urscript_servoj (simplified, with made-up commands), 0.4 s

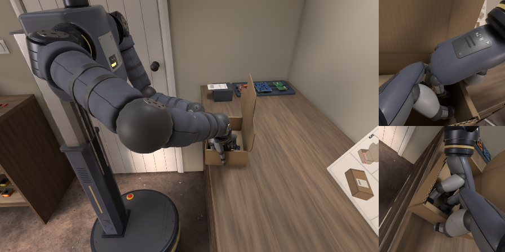R joints 74 43 -110 97 -102 30 154, 498 -135 891, 14 -14 -98, 20 97 -11, 13, tips 13 29 126, 23 52 125, 6 61 124, -11 42 55, -22 40 55. L joints 13 2 -40 86 15 -40 50, 501 -123 884, -1 -69 -72, -100 4 -3, 62, tips 16 -8 124, 24 -85 126, 6 -86 125, -10 -41 66, -21 -39 60. Torso joints 820. Base. Camera 398 -736 1439, -3 83 -55, 100 0 -5
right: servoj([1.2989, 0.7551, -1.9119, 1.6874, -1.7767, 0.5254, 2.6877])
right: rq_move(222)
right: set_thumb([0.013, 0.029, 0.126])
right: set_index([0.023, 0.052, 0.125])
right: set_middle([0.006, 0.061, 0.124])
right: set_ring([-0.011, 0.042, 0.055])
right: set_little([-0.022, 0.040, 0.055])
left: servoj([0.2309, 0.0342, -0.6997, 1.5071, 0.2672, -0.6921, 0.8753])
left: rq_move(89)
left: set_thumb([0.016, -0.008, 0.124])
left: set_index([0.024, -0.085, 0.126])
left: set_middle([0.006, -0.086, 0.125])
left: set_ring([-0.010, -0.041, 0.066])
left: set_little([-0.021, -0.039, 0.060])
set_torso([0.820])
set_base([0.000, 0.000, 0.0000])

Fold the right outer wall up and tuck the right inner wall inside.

right: servoj([1.3071, 0.7230, -1.9087, 1.5942, -1.6158, 0.5256, 2.5453])
right: rq_move(255)
right: set_thumb([0.018, 0.068, 0.111])
right: set_index([0.021, 0.041, 0.120])
right: set_middle([0.006, 0.051, 0.120])
right: set_ring([-0.010, 0.042, 0.057])
right: set_little([-0.021, 0.041, 0.052])
left: servoj([0.2835, 0.0100, -0.6979, 1.4399, 0.2929, -0.6827, 0.8684])
left: rq_move(85)
left: set_thumb([0.019, -0.006, 0.125])
left: set_middle([0.006, -0.085, 0.126])
